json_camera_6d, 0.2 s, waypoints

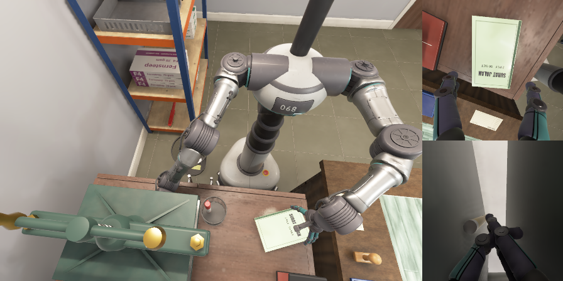R -194 291 604, -28 86 -42, -2 -44 -90, 0, tips 0 25 76, 8 -4 100, -8 -3 100. L 264 247 573, -10 49 86, -24 -85 46, 83, tips 0 50 96, 8 -49 97, -8 -49 97. Camera 700, -1 -46 -89
{"right": {"position": [-0.194, 0.291, 0.604], "rotation": [0.959, 0.246, -0.140, -0.019, -0.439, -0.898], "gripper": 0.000, "thumb": [0.000, 0.025, 0.076], "index": [0.008, -0.004, 0.100], "middle": [-0.008, -0.003, 0.100]}, "left": {"position": [0.264, 0.247, 0.573], "rotation": [-0.965, 0.163, -0.204, -0.242, -0.854, 0.461], "gripper": 0.083, "thumb": [0.000, 0.050, 0.096], "index": [0.008, -0.049, 0.097], "middle": [-0.008, -0.049, 0.097]}}

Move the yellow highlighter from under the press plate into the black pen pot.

{"right": {"position": [-0.193, 0.289, 0.610], "rotation": [0.981, 0.165, -0.098, -0.023, -0.402, -0.916], "gripper": 0.000, "thumb": [0.000, 0.023, 0.078], "index": [0.008, 0.007, 0.103], "middle": [-0.008, 0.008, 0.103]}, "left": {"position": [0.264, 0.247, 0.573], "rotation": [-0.965, 0.163, -0.204, -0.242, -0.854, 0.461], "gripper": 0.083, "thumb": [0.000, 0.050, 0.096], "index": [0.008, -0.049, 0.097], "middle": [-0.008, -0.049, 0.097]}}
